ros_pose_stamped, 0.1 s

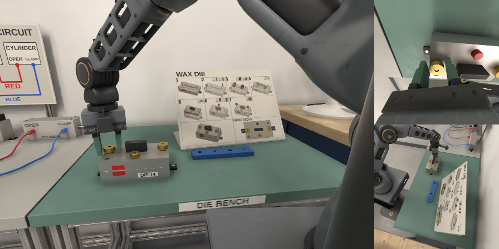R 357 432 77, 0 0 -100, 37 -93 0, 36. Base. Camera -90 234 276, 95 -2 -30, -2 -100 -1
pose: {position: {x: 0.3565, y: 0.4322, z: 0.0767}, orientation: {x: 0.982, y: 0.189, z: -0.001, w: 0.002}}
gripper: {position: 0.0360}
base: {forward: 0.0000, left: 0.0000, turn_left: 0.000}

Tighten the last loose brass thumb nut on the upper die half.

pose: {position: {x: 0.3566, y: 0.4321, z: 0.0766}, orientation: {x: 0.982, y: 0.190, z: -0.001, w: 0.002}}
gripper: {position: 0.0000}
base: {forward: 0.0001, left: 0.0000, turn_left: 0.000}
